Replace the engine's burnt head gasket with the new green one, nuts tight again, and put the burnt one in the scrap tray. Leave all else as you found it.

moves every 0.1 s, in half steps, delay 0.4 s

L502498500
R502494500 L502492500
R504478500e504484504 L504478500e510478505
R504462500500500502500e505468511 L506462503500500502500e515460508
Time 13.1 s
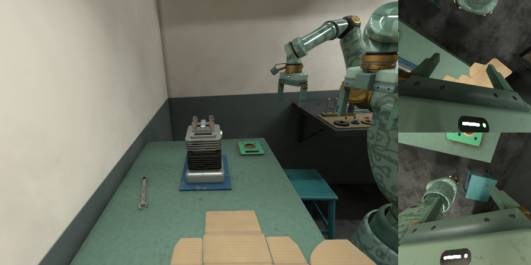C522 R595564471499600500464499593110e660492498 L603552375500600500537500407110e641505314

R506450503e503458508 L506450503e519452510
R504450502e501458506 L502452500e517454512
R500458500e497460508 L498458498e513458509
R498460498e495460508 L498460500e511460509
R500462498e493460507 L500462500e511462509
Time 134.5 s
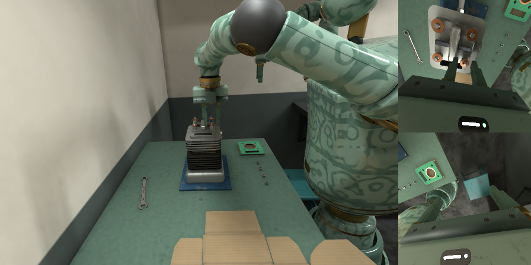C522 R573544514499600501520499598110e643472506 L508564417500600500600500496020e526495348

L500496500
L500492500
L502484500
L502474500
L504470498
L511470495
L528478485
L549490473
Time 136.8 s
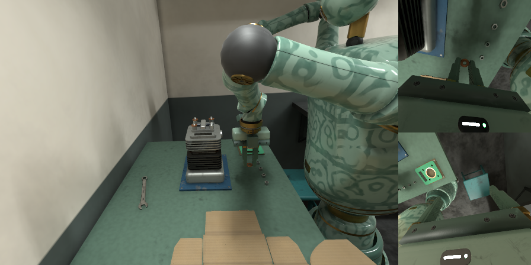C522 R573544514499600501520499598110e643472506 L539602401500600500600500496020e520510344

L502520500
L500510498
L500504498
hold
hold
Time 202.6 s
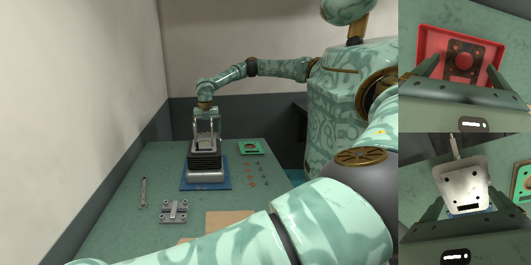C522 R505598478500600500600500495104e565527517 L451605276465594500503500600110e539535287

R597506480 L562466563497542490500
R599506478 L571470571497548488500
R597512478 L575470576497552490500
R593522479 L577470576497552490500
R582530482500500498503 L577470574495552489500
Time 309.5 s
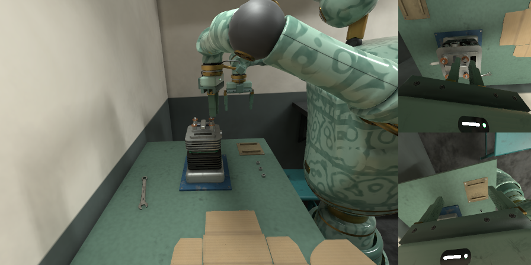C522 R543574490500600500600500495104e599520535 L511555417500600500472500404021e525496346

L553568491500394498500
L549568491500394500500e481556506
L549570493500394500500e483558510
L551572493500392498500e487556513
L551572493500392500500e488564517
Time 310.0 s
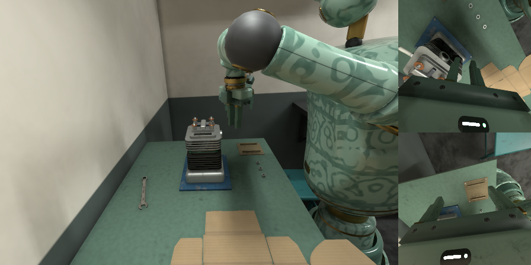C522 R543574490500600500600500495104e599520535 L530570414500600500568501427024e522505343

L549570493500394500500
L547570493500396500500
L545566492500402500500
L539560494500416500500
L525544494500446500500
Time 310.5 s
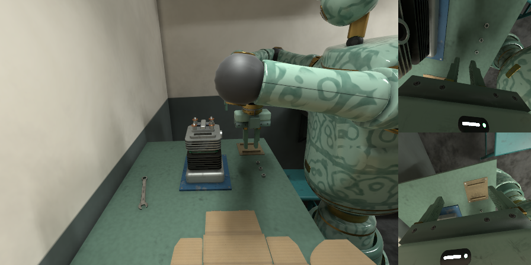C522 R543574490500600500600500495104e599519535 L544590413500600500598500520024e518522347

L512526497500472500500
L506512499500488500500
hold
hold
L500498500
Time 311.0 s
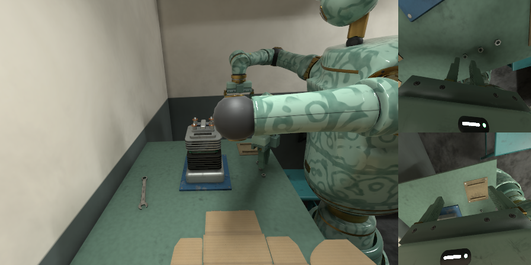C522 R543574490500600500600500495104e599519535 L553605411500600500560500580024e518538350

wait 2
L500506500
L500512500500498500500
L500520500500494500500
L500528500500494500500
L500528498
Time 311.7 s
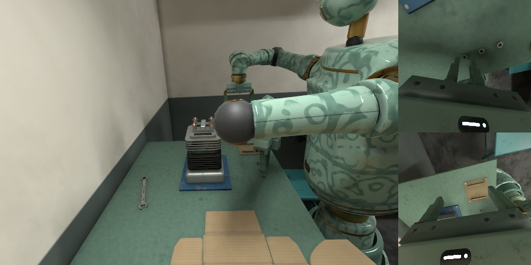C522 R543574490500600500600500495104e599519535 L553606411500600500558500582024e518538350

L500524498500498500500
L500516500
L500510500
hold
hold
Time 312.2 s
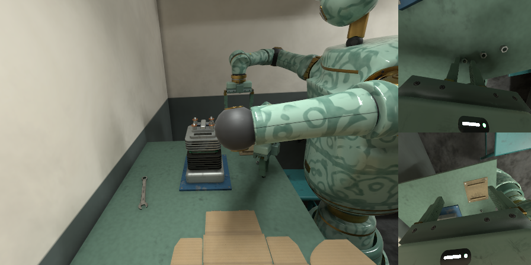C522 R543574490500600500600500495104e599519535 L553613411500600500555500584024e518543350

hold
L502500500500500500476
hold
hold
hold
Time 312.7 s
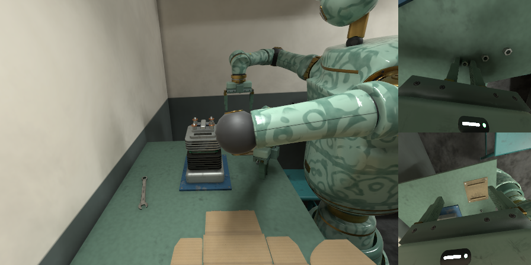C522 R543574490500600500600500495104e599519535 L553615411500600500554500584024e519544350

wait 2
L500496500
L500488500
L500476500
L500462500500496500500
L494448501500482500500
L483434504500462500500
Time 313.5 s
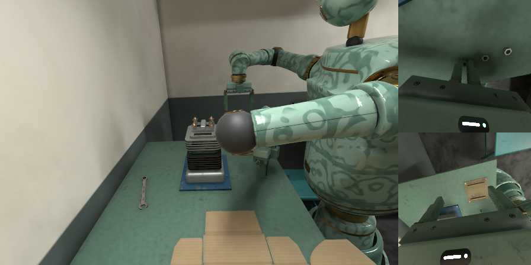C522 R543574490500600500600500495104e599519535 L553615411500600500554500584012e519544350

L471420511498442500500
L458412516498424500500
L450410519500414500500
L444414520500412500500
L439414522498410500500
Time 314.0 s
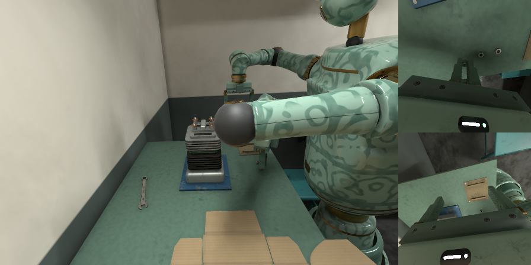C522 R543574490500600500600500495104e599519535 L550601412500600500536500593012e518536348

L437414524498410502500
L437416524500412502500
L437418524500412502500
L433426523500412500500
L427440527500414500500
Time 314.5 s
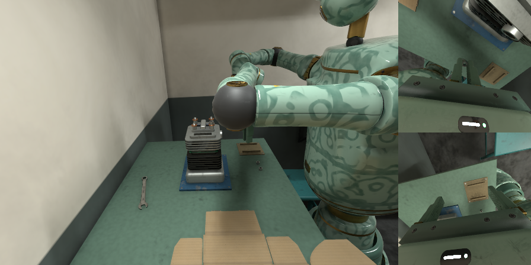C522 R543574490500600500600500495104e599519535 L537579417501600500463500593012e517528347

L418458532500414502500
L408474535500412502500
L408486535500416502500
L414494532500426502500
L435500524500444504500
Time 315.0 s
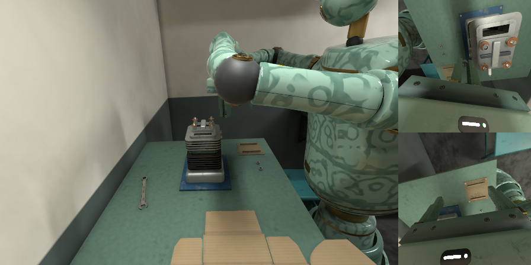C522 R543574490500600500600500495104e599519535 L518558423501600500406501533012e519517353

L465506513500468504500
L483506504500486502500
L494504501
hold
hold
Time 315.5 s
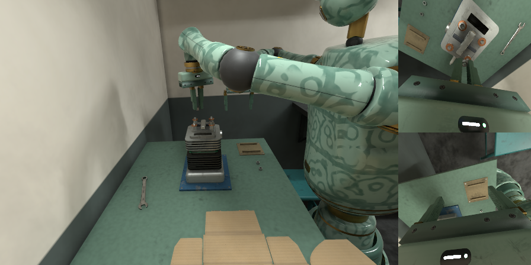C522 R543574490500600500600500495104e599519535 L495554432501600499409501459012e524514368

hold
hold
L502506500
L502514500
L502522498
L502528498
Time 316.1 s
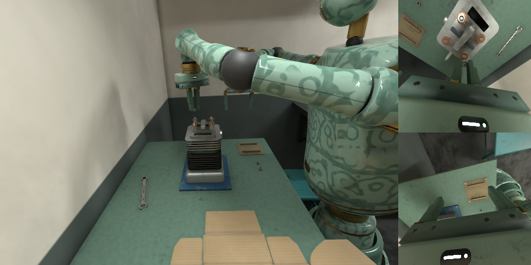C522 R543574490500600500600500495104e599519535 L493554432500600499410500456012e524515369

L500524500e497526494
L500516500
L502512500
L502508500
hold
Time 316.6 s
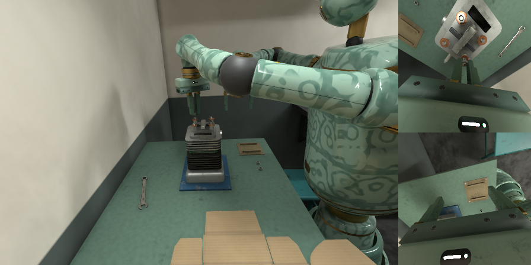C522 R543574490500600500600500495104e599519535 L493560432500600499410500456012e523519368

hold
hold
L500504500502548500500
L500504500502594500500
L500504500500610500500
L502504500500612500500
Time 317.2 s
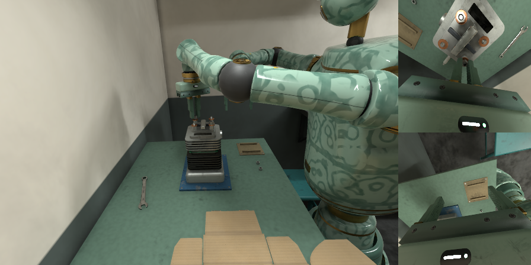C522 R543574490500600500600500495104e599519535 L493562432500600499410500456012e522521368

L502504500500612500500
L502504500500612500500
L502504500500612500500
L502506500500612500500
L502506500500612500500
